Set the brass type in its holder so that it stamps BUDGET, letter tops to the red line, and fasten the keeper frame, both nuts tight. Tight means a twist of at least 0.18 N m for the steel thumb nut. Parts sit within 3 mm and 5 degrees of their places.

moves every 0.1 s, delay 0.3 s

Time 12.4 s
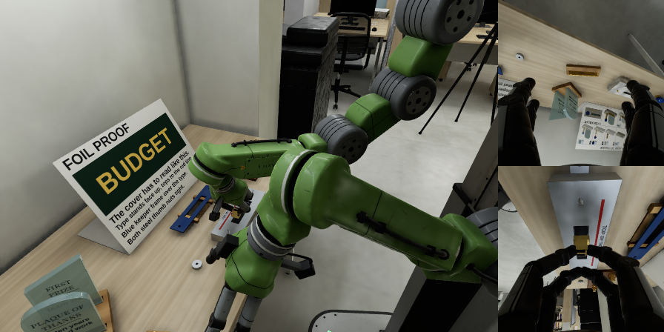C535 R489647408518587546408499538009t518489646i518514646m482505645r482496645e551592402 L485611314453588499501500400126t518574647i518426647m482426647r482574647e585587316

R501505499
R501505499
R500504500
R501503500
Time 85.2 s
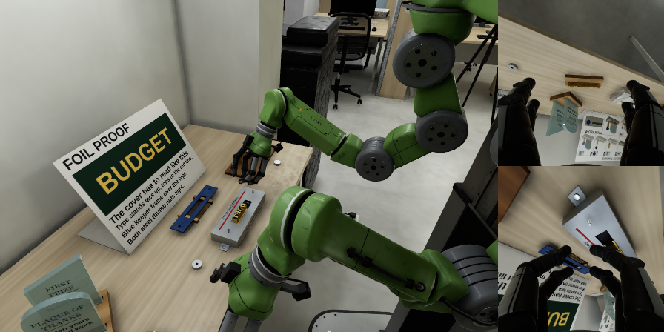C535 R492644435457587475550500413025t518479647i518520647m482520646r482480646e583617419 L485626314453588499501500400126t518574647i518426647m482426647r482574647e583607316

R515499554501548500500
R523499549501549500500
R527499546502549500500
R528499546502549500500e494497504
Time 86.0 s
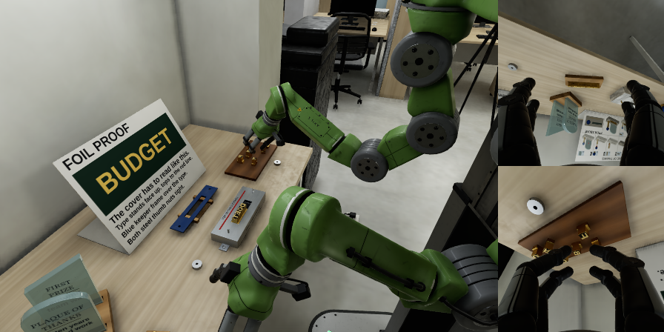C535 R503644484469587539422499438025t518479647i518520647m482520646r482480646e582619421 L485626314453588499501500400126t518574647i518426647m482426647r482574647e583607316

R514506549501547499500
R511511537501536499500
R508513523501523500500
R505509510501511500500
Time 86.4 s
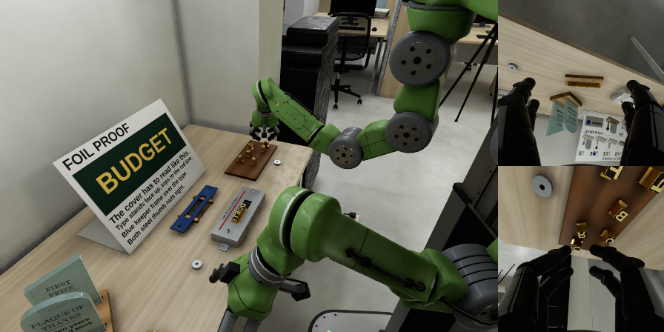C535 R512645508506587550401500513025t518479647i518520647m482520646r482480646e569616431 L485626314453588499501500400126t518574647i518426647m482426647r482574647e583607316

hold
R501499499
hold
R500500499
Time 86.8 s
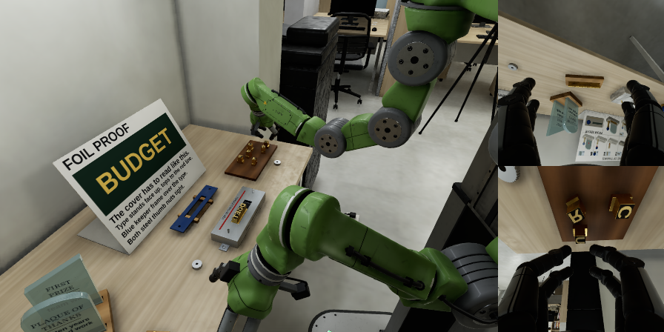C535 R515650517521586546409500541025t518479647i518520647m482520646r482480646e561612440 L485626315453588499501500400126t518574647i518426647m482426647r482574647e583607316

R500503499500499500500
R501508498
R501513498
R501514499
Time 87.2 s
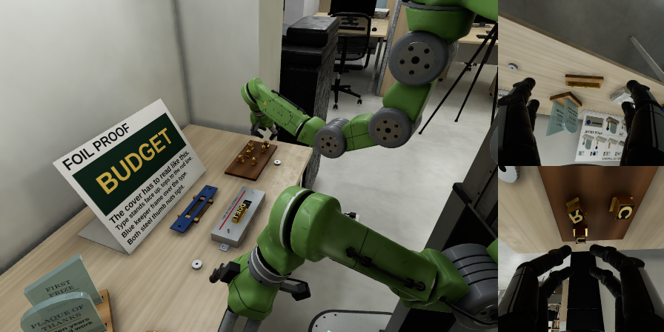C535 R515650517521586546409500541025t518479647i518520647m482520646r482480646e560612440 L485626315453588499501500400126t518574647i518426647m482426647r482574647e583607316

R501508500500500501500
R501503499
hold
hold
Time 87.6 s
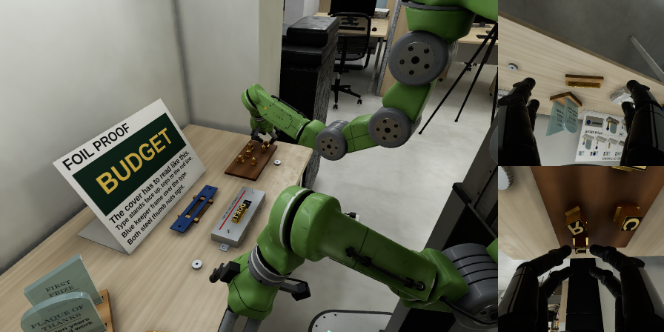C535 R515655517521586546408500540025t518479647i518520647m482520646r482480646e561614439 L485626315453588499501500400126t518574647i518426647m482426647r482574647e583607316

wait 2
Rt500505500i500495500m500496500r500504500
hold
Rt500505500i500495500m500496500r500504500
Rt500505500i500495500m500496500r500504500
Rt500505500i500495500m500496500r500504500
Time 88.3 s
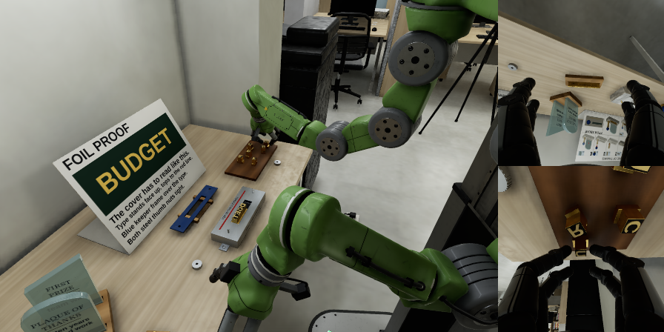C535 R515656517520586546408500540024t518480647i518520647m482520646r482480646e561614439 L485626315453588499501500400126t518574647i518426647m482426647r482574647e583607316

Rt500501500i500499500m500496501r500504501
Rt500500499m500496500r500504500
Ri500500499m500495500r500505500
Rm500494500r500506500
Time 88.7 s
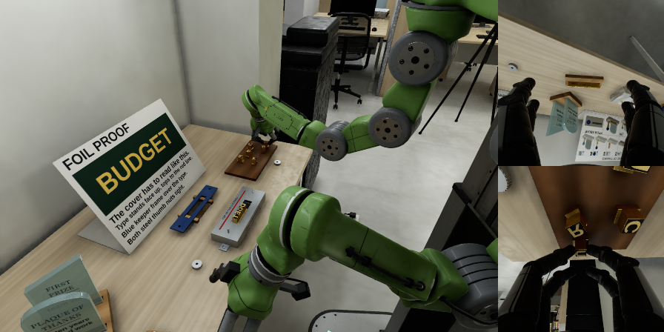C535 R515656517520586546408500540013t518485647i518515647m482515646r482485646e561614439 L485626315453588499501500400126t518574647i518426647m482426647r482574647e583607316

Rm500495500
Rm500495500r500505500
Rt500510496i500485494m500487493r500514493
Rt500521490i500470485m500473483r500527483
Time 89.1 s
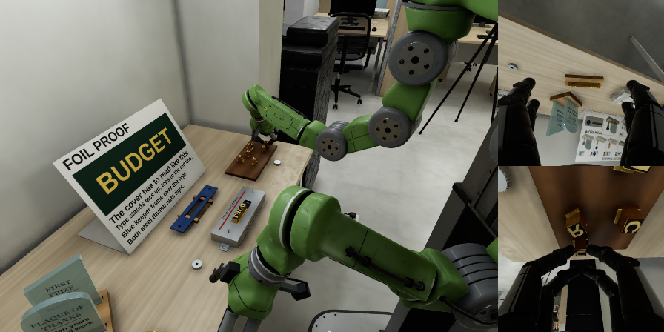C535 R515656517520586546408500540014t518485647i518516647m482509647r482491647e561614439 L485626315453588499501500400126t518574647i518426647m482426647r482574647e583607316

Rt500528484i500461475m500464472r500536472
R501496499i500463476m500465474r500535474
R501490499i500462476
R501483499
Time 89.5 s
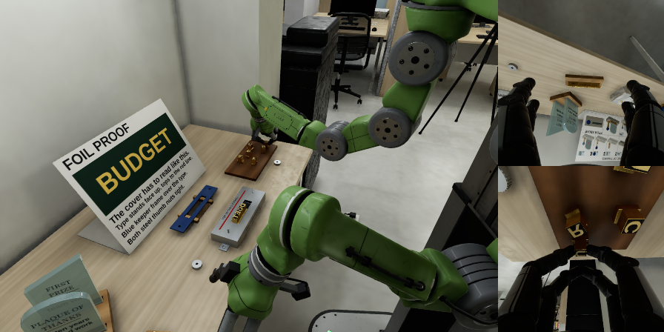C535 R515656517520586546408500540010t518487646i518513646m482505646r482495646e561614439 L485626315453588499501500400126t518574647i518426647m482426647r482574647e583607316

R501477499
R499475492
R496478478
R492485461
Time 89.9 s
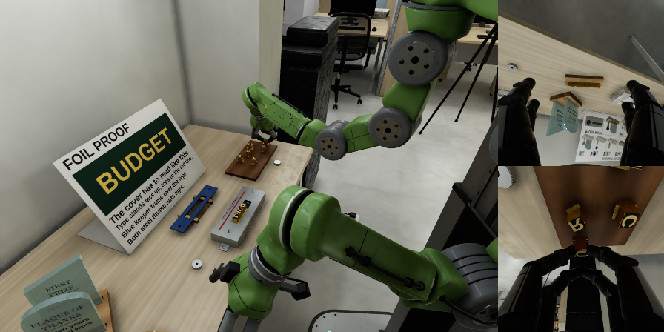C535 R515653517520586546408500540009t518488645i518513646m482505645r482495645e561614439 L485626315453588499501500400126t518574647i518426647m482426647r482574647e583607316

R489491447
R488495438500499499500
R487497435
R487499435
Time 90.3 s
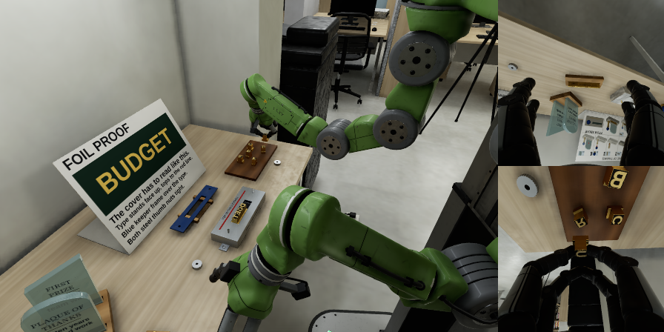C535 R513644508520586547408499540009t518488645i518513646m482505645r482495645e561612436 L485626315453588499501500400126t518574647i518426647m482426647r482574647e583607316

R487500436
R487501436
R487501436499500500500
R487500436
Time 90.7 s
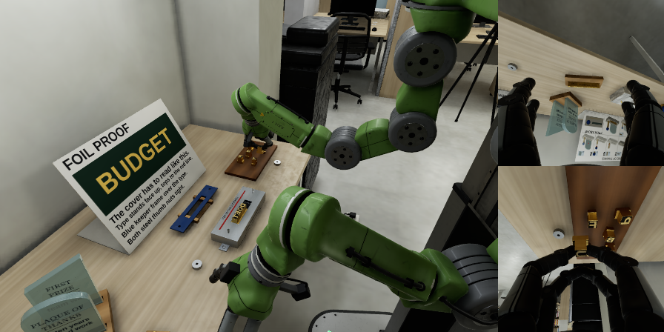C535 R508642485519586547408499539009t518488645i518513646m482505645r482495645e564612425 L485626314453588499501500400126t518574647i518426647m482426647r482574647e583607316

R487500436
R487501435
R487502436499500500500
R490504445
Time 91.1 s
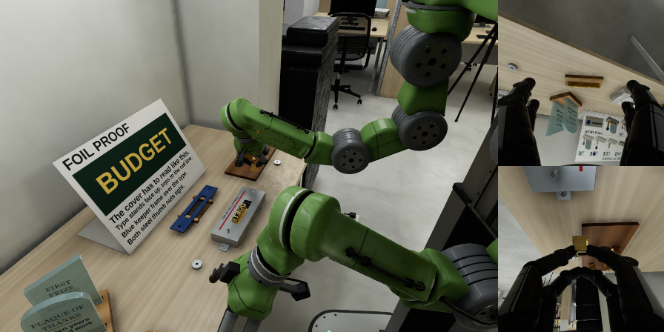C535 R502642455519586547408499538009t518488645i518513646m482505645r482495645e564609418 L485626314453588499501500400126t518574647i518426647m482426647r482574647e583607316

R493507461
R497507478
hold
R501501498
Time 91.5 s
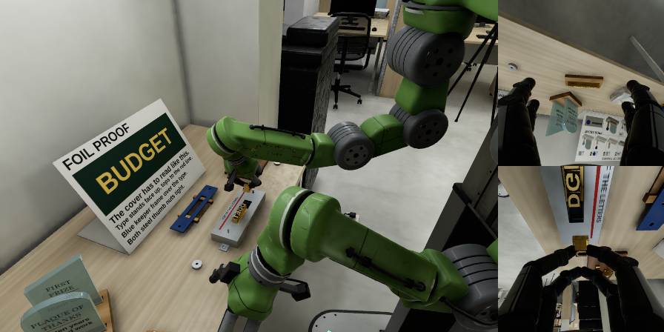C535 R496643429519586547408500538009t518488645i518513646m482505645r482495645e560601410 L485626314453588499501500400126t518574647i518426647m482426647r482574647e583607316

hold
R501499500
R501500500
R501503501500500501500
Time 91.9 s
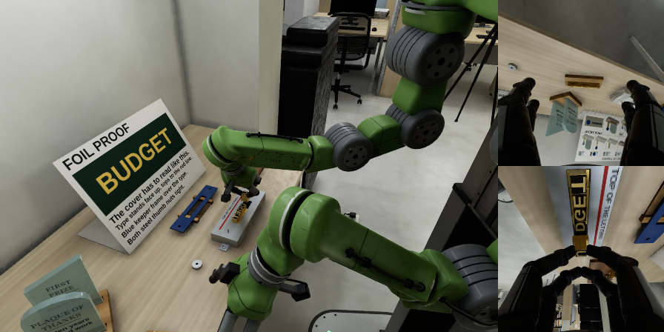C535 R495645424519586547408500539009t518488645i518513646m482505645r482495645e558601408 L485626314453588499501500400126t518574647i518426647m482426647r482574647e583607316

R501507501500501501500e501504500
R501511500e501503500
R501512499e501503500
R501510500e501503500
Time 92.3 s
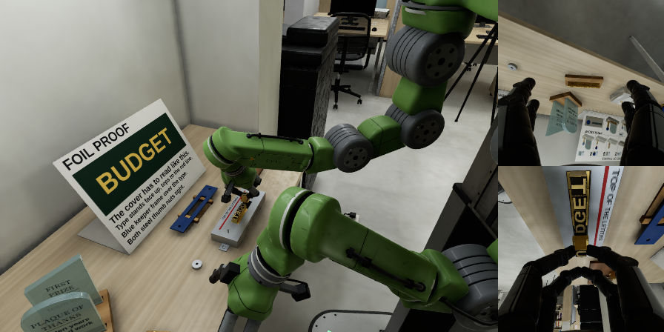C535 R495646424519586547408499539009t518488645i518513646m482505645r482495645e558601408 L485626314453588499501500400126t518574647i518426647m482426647r482574647e583607316

R501507500e500502500
R501506499
R500505499
R500504498
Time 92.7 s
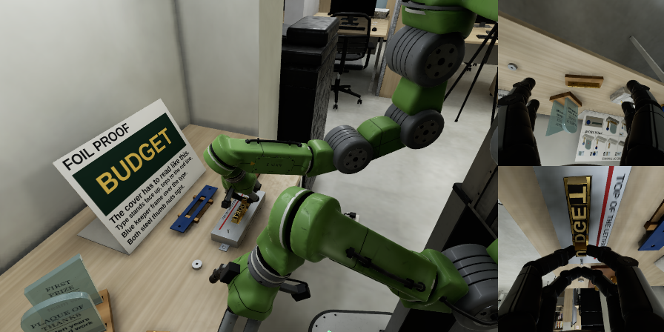C535 R495651424519586547408499539009t518488645i518513646m482505645r482495645e559603408 L485626314453588499501500400126t518574647i518426647m482426647r482574647e583607316

R500502498
R501501499
hold
hold
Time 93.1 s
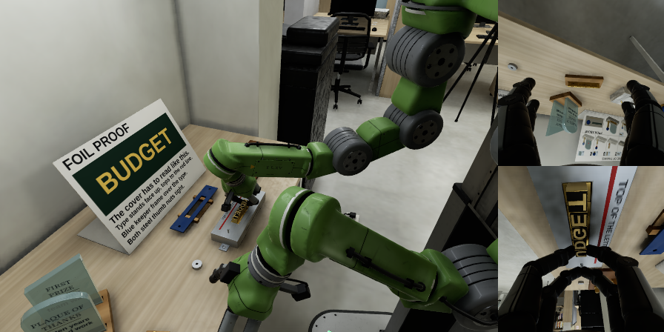C535 R495654423519586547408499539009t518488645i518513646m482505645r482495645e558604408 L485626314453588499501500400126t518574647i518426647m482426647r482574647e583607316

hold
Rt500514494i500479490m500481489r500519489
Rt501500500i500499500m500499500r500501500
Rt500499500i500501500m500501500r500499500
R501500499t500499500i500501500m500501500r500499500
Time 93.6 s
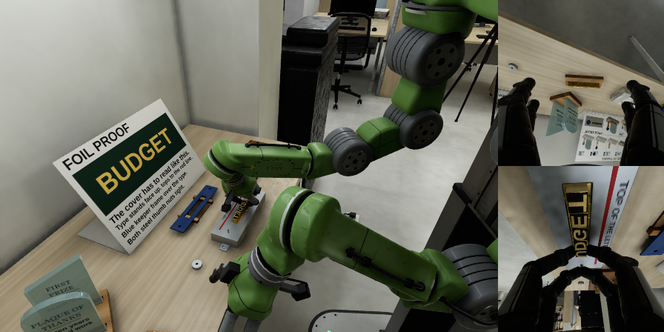C535 R495654423519586547408499539009t518488645i518513646m482505645r482495645e558604408 L485626314453588499501500400126t518574647i518426647m482426647r482574647e583607316

Rt500499499i500501499m500501499r500499499
Rt500498499i500502499m500502499r500498499
Rt500493500i500506500m500511500r500489500
Ri500506501m500512501r500488501
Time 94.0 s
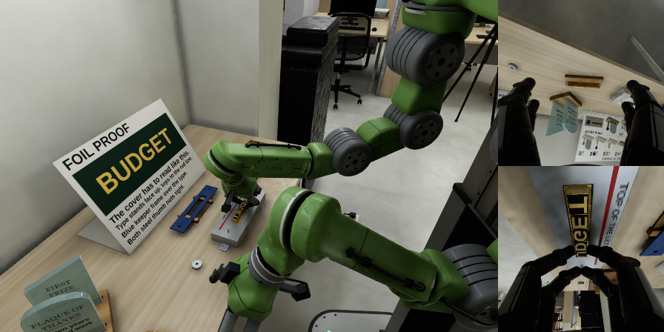C535 R495654423519586547408499539014t518485646i518516646m482507646r482493646e558604408 L485626314453588499501500400126t518574647i518426647m482426647r482574647e583607316

Rt500496501i500503501
Rt500500501m500505501r500495501
Ri500499500
hold
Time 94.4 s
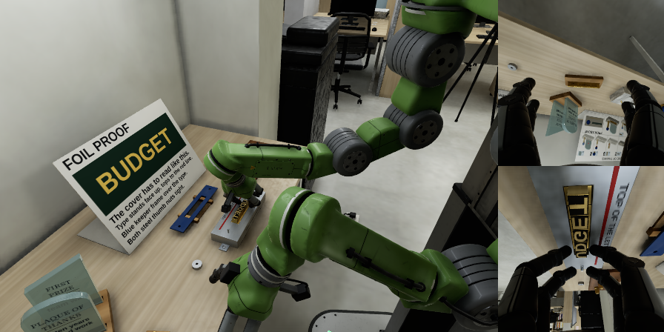C535 R495654423519586547408499539026t518479646i518521646m482517646r482483646e558604408 L485626314453588499501500400126t518574647i518426647m482426647r482574647e583607316

R501493500r500499500
R501483500
R501478507500496500500e503484502 Le499501500
R501479521500489500500e510489506 Le499502500
R501485537500481500500e519502511
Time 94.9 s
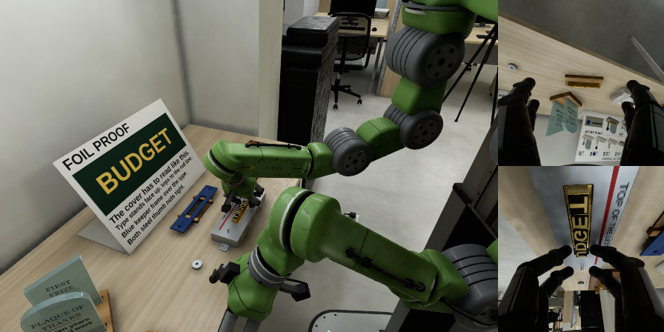C535 R495653423519586547408499539025t518480647i518520647m482520646r482480647e558604408 L485626314453588499501500400126t518574647i518426647m482426647r482574647e583607316

R501491551500474500500e526513514 Le499499500
R501495559501470500500
R501497561501469500500 L501499501500500500500
R501499560501468500500
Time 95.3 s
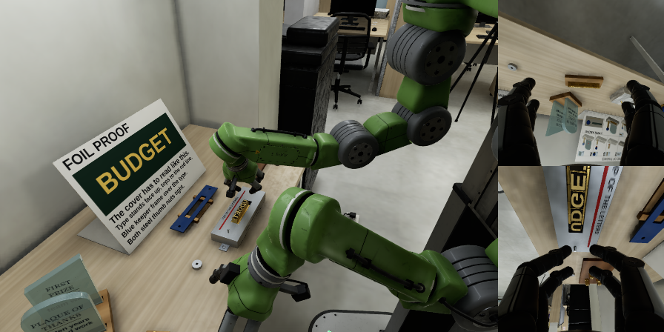C535 R494645431511587548403499525025t518480647i518520647m482520647r482480647e563600411 L485626314453588499501500400126t518574647i518426647m482426647r482574647e583607316

R501500560501468500500
R501500560501468500500
R501499559501468500500
R501501559501468501500
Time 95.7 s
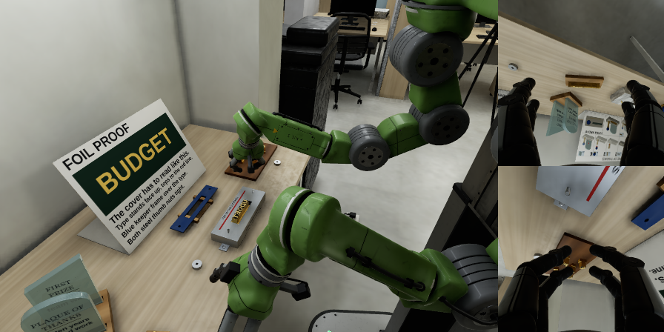C535 R494644453492587549401499486024t518480647i518520647m482520647r482480647e575607417 L485626315453588499501500400126t518574647i518426647m482426647r482574647e583607316

R501505559500468500500
R502509551501473500500
R502514537501481501500
R501514520500489501500 L501499499
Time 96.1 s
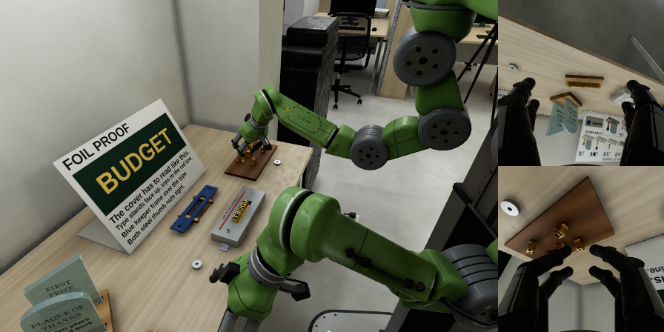C535 R493644481469587539422500438024t518480647i518520647m482520647r482480647e578609422 L485626314453588500501500400126t518574647i518426647m482426647r482574647e583607316

R501507507
hold
hold
hold
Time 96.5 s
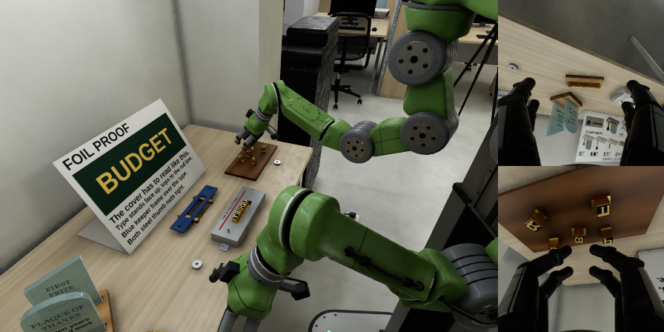C535 R493649497459587528444500417024t518480647i518520647m482520647r482480647e575609429 L485626315453588499501500400126t518574647i518426647m482426647r482574647e583607316

R501503499501500500500
R502507498501500501500
R502512498
R501513499
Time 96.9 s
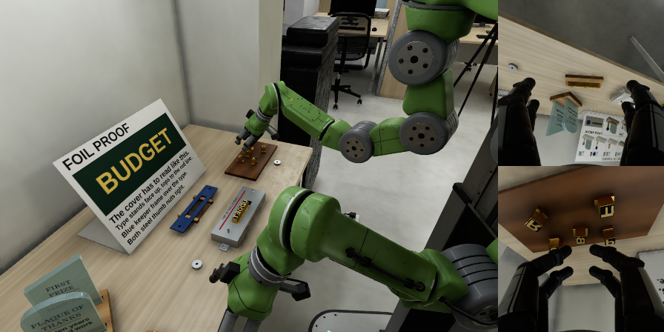C535 R493650498458587528444500417024t518480647i518520647m482520647r482480647e575610429 L485626314453588499501500400126t518574647i518426647m482426647r482574647e583607316

R501509500
hold
R501500499
hold
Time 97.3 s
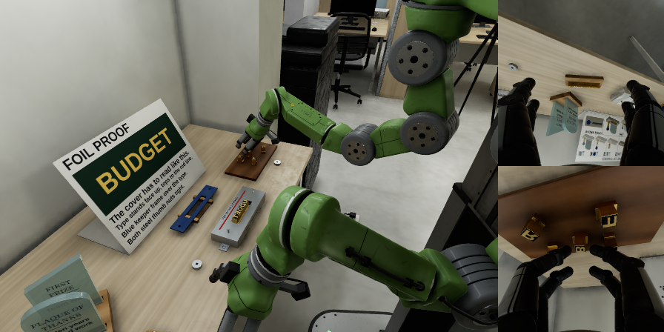C535 R494654497458586528444500417024t518480647i518520647m482520647r482480647e577611428 L485626315453588499501500400126t518574647i518426647m482426647r482574647e583607316

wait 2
Rt500505500i500495500m500495500r500505500
hold
Rt500505500i500495500m500495500r500505500
Rt500505500i500495500m500495500r500505500
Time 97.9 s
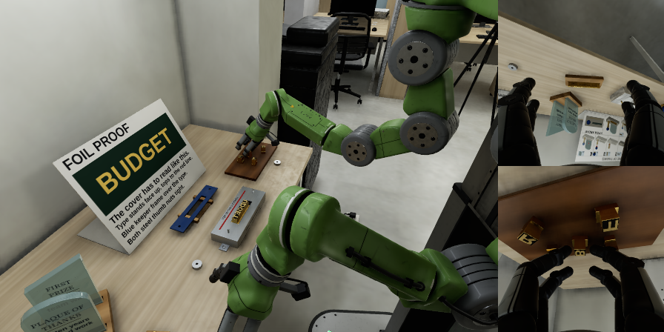C535 R494655497458586528444500417024t518480647i518520647m482520647r482480647e577612428 L485626314453588499501500400126t518574647i518426647m482426647r482574647e583607316

Rt500505500i500495500m500495500r500505500
Rt501500500i500499500m500495500r500505500
Rm500495500r500505500
Ri500500499m500495500r500505500
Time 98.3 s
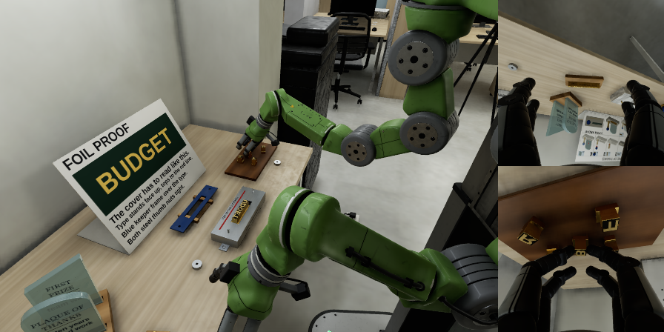C535 R494655497458586528444500417014t518485647i518515647m482514647r482485647e577612428 L485626315453588499501500400126t518574647i518426647m482426647r482574647e583607316

Rm500495500r500505500
Rt500503499i500497499m500499499r500502499
Rt500513495i500482493m500485492r500515492
Rt500523489i500468483m500472482r500528482
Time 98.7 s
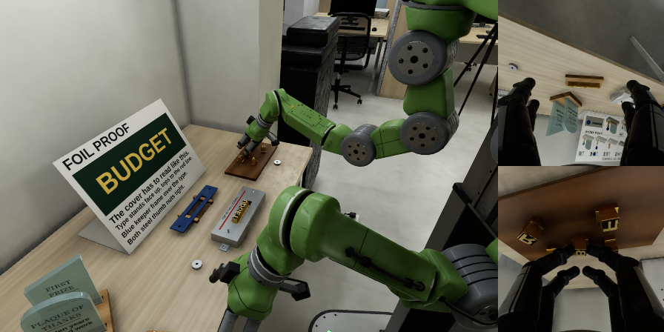C535 R494655497458586528444500417014t519485647i518515647m482509647r482490647e577612428 L485626314453588499501500400126t518574647i518426647m482426647r482574647e583607316

Rt500529483i500460474m500464474r500536474
hold
R501496500
R501490500t499527484
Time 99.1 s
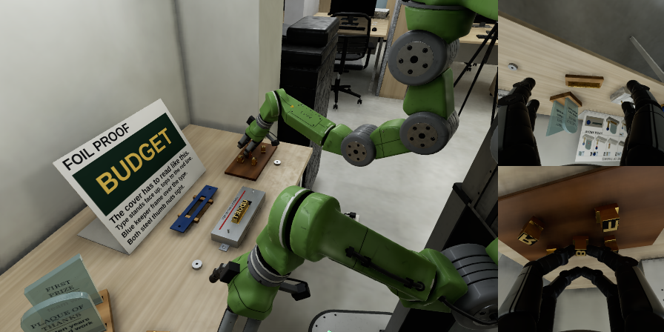C535 R494655497458586528444500417010t519487646i518513646m482505645r482495645e577612428 L485626315453588499501500400126t518574647i518426647m482426647r482574647e583607316

R501483500
R501477499e498490502 Le500501500
R501476491500505500500
R501479477500513500500
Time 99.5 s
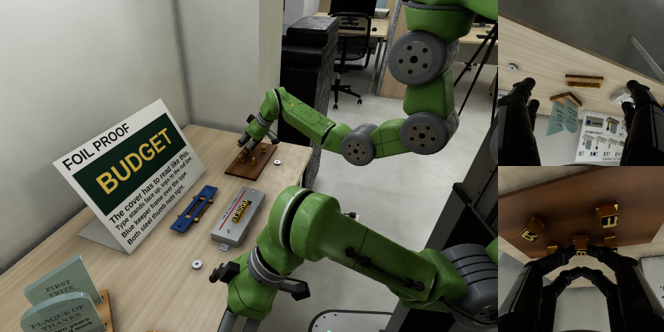C535 R494653497458586528444500417009t519488646i518513646m482505645r482495645e577611428 L485626315453588499501500400126t518574647i518426647m482426647r482574647e583607316

R501485459500522499500
R501490444500531499500
R501494435500537500500
R501497432500538500500
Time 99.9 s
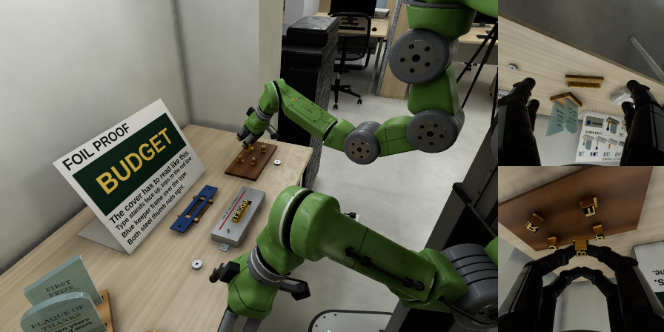C535 R494645493460586532437500422009t518488646i518513646m482505645r482495645e577608426 L485626315453588499501500400126t518574647i518426647m482426647r482574647e583607316

R502499432500538500500
R502500432500539500500
R502501431500539500500
R502502430499539500500
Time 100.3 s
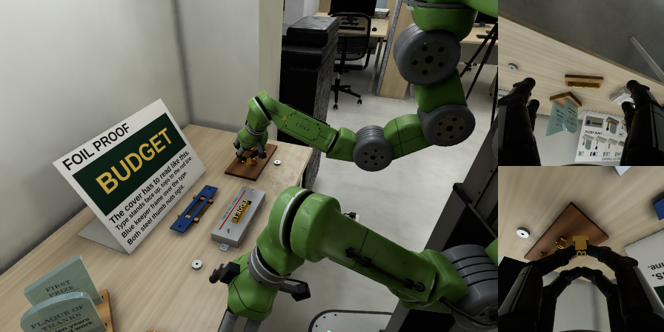C535 R495642465484586548405500467009t518488646i518513646m482505645r482495645e579608418 L485626314453588499501500400126t518574647i518426647m482426647r482574647e582607316

R502504440499533500500
R501506457499523500500
R501506476499514500500
R502503491
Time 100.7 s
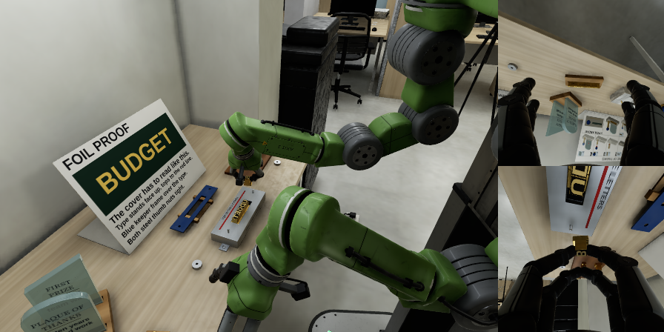C535 R496643436511586550402500522009t518488646i518513646m482505645r482495645e567603413 L485626314453588499501500400126t518574647i518426647m482426647r482574647e583607316

hold
R501499500t501527485i499460474
hold
R501501499
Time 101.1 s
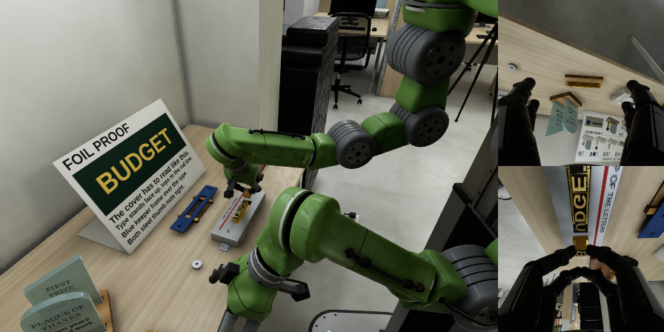C535 R496645427520586548408500539009t518488646i518513646m482505645r482495645e560599410 L485626314453588499501500400126t518574647i518426647m482426647r482574647e583607316

R501503499499501502500
R501506500499501503500
R502509500
R502509500
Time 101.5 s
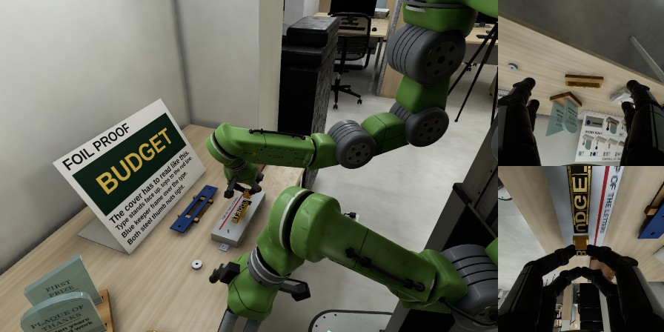C535 R497646427519586547408500539009t519488646i518513646m482505645r482495645e560600410 L485626314453588499501500400126t518574647i518426647m482426647r482574647e583607316

R501508499
R500506499
R500505499
R501504500
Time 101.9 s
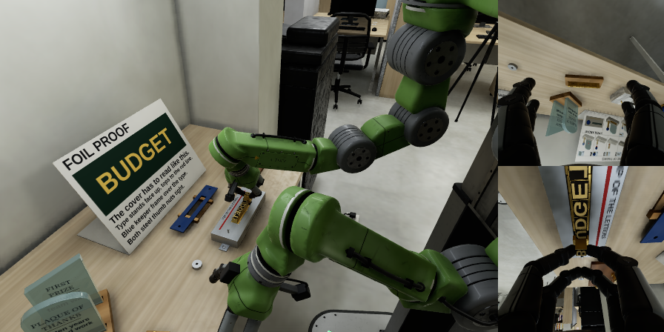C535 R497649427518587546408498539009t519488646i518513646m482505645r482495645e561603410 L485626314453588499501500400126t518574647i518426647m482426647r482574647e583607316

R501504500
R501505500
R501505500
R501503500
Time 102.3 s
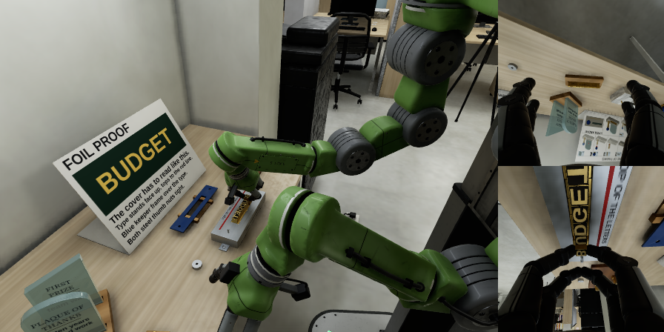C535 R497652427518587546408498539009t519488646i518513646m482505645r482495645e561605410 L485626314453588499501500400126t518574647i518426647m482426647r482574647e583607316

hold
hold
hold
hold
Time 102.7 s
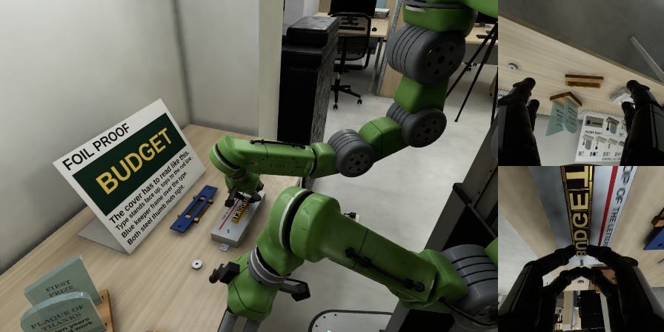C535 R497654427518587546408498539009t519488646i518513646m482505645r482495645e561606410 L485626314453588499501500400126t518574647i518426647m482426647r482574647e583607316

Rt500514494i499477490m500481490r500519490
Rt500501500i500499500m500499500r500501500
Rt500499500i500501500m500501500r500499500
Rt500499500i500501500m500501500r500499500
R501500500t500498499i500501499m500501499r500499499
Rt500498499i500502499m500502499r500498499
Rt500491500i500508499m500512500r500488500
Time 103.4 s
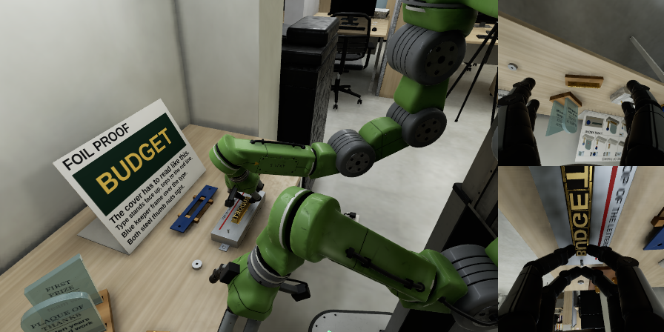C535 R496653427518587546408498539013t519486647i518515647m482507646r482493646e561606410 L485626314453588499501500400126t518574647i518426647m482426647r482574647e583607316

Rt500486501i500513500m500519501r500482501
R501500500501500500500t500483500i500517500m500522501r500478501
Rt500484500i500517500m500521501r500479501
R501499500t500491500i500510500
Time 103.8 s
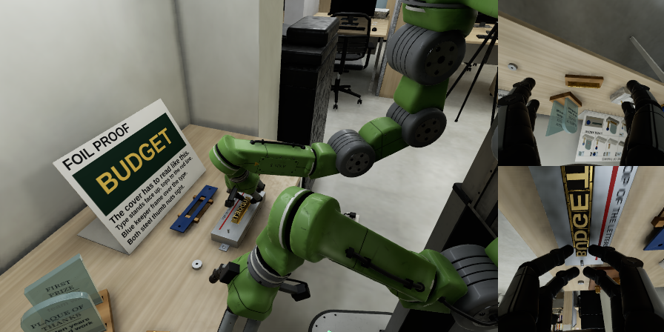C535 R496654427518587546408498539024t519480646i518520646m482513645r482487645e561606410 L485626314453588499501500400126t518574647i518426647m482426647r482574647e583607316

hold
hold
hold
hold
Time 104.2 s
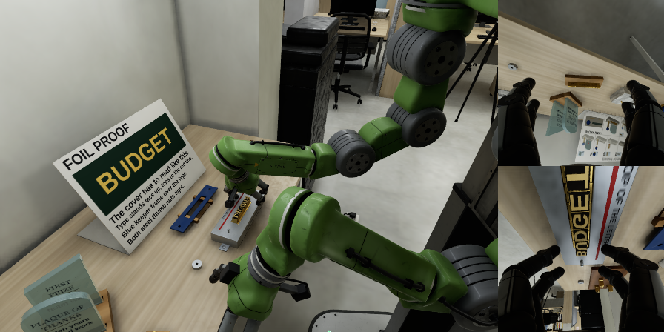C535 R496654427518586547408498539058t519463646i518537646m482536647r482464647e561606410 L485626314453588499501500400126t518574647i518426647m482426647r482574647e583607316

hold
R501494500
R501483500
R495478500498500501500e495482501 Le499501500
R484483500494500502500
R471490499489500504500
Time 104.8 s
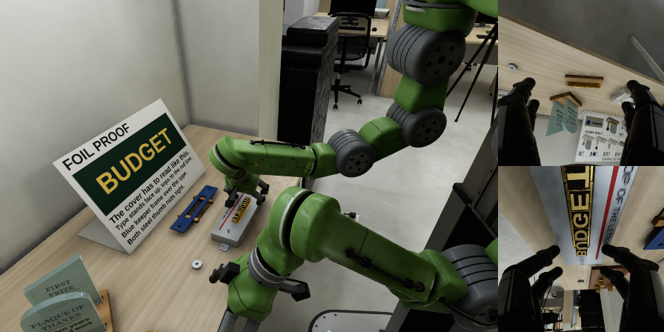C535 R497653427518586547408498539059t519463647i518538646m482537647r482463647e561606410 L485626314453588499501500400126t518574647i518426647m482426647r482574647e583607316

R459494499486500505500
R451495499483499506500
R450497498482499507500
R450500498482499508500
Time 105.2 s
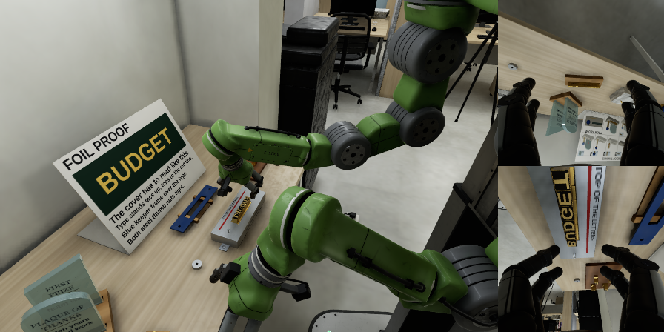C535 R490646426515591539408498540059t519463647i518538646m482537647r482463647e556601410 L485626314453588499501500400126t518574647i518426647m482426647r482574647e582607316

R450505498482499508500
R458513499485499507500
R471523499489500506500
R485523499493500505500
